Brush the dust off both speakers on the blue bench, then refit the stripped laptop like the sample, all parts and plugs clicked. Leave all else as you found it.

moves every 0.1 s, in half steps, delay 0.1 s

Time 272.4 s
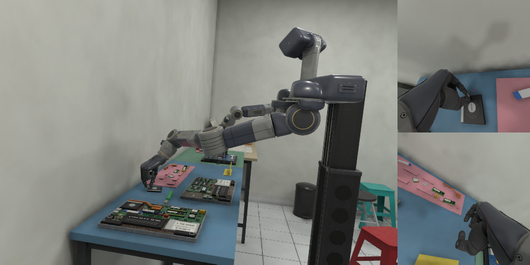C506 R527567642500600500407500537014t517527606i518567608m506544574r490540566l478539559e629503643 L451598541500600501590500544000t515463625i516442626m507456567r490459560l479460554e516536484

L510500493500484500500
L507498496
hold
hold
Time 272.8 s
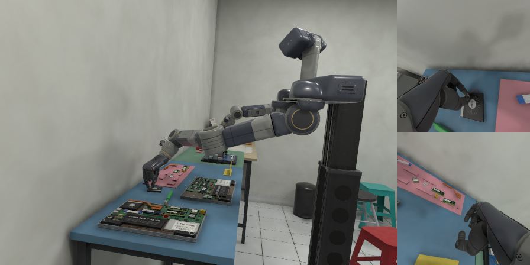C506 R527567642500600500407500537014t517527606i518567608m506544574r490540566l478539559e629503643 L453598541500600501585500553000t515463625i516442626m507456567r490459559l479459554e516536486

hold
L503502496499500498500
L503506496
L504506498
hold
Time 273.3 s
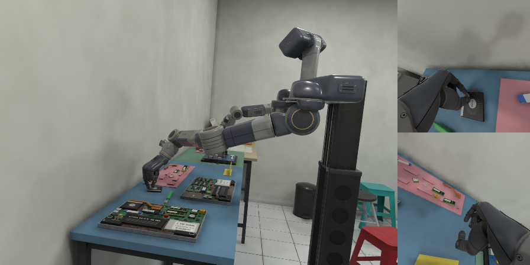C506 R527567642500600500407500537014t517527606i518567608m506544574r490540566l478539559e629503643 L453598540500600500585499553000t515463625i516442626m507456567r490459559l479459554e516536487

L501500497
hold
hold
hold
Lt500496499i500504499
